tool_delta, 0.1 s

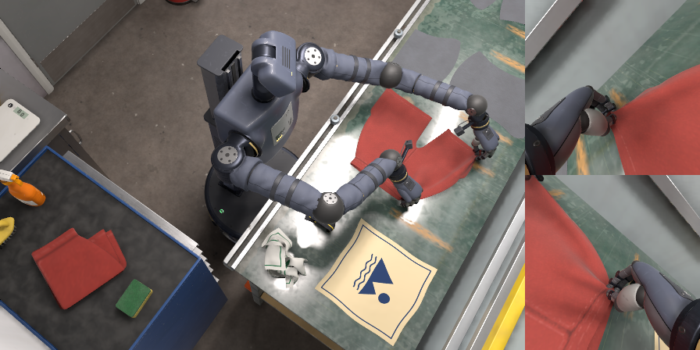R 489 1559 562, 2 100 -1, 80 -2 -59, 0, tips 17 48 121, 22 61 127, 4 56 125, -12 51 122, -27 53 109. L 762 1552 722, 1 100 -2, -69 2 72, 0, tips 14 -51 119, 22 -59 126, 3 -58 125, -12 -52 122, -28 -55 109. Base. Camera 1581, -1 92 38, 100 2 0

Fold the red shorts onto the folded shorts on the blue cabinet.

R501491487496500499500t504531481i498471487m501488494r500499500l500500500 L500517475503500500500t507473483i498524489m502511494r500500500l500500500 B500500500
